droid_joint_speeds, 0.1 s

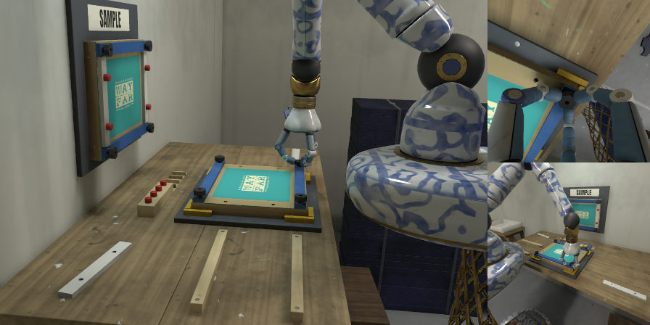R joints 13 44 -42 122 54 35 89, 315 -285 53, 0 0 -100, -100 5 0, 21, tips 0 -20 132, 14 9 132, -16 9 133. Torso joints 574. Base. Camera 327 920 384, 11 -96 -27, -99 -12 3

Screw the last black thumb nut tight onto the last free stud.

[-0.27, 0.21, -0.37, 0.00, 0.40, 0.27, 1.80, 0.96, 0.000, 0.000, 0.000, 0.000, 0.000, 0.000, 0.000, 0.000, 0.000, 0.000, 0.000, 0.000, 0.00]
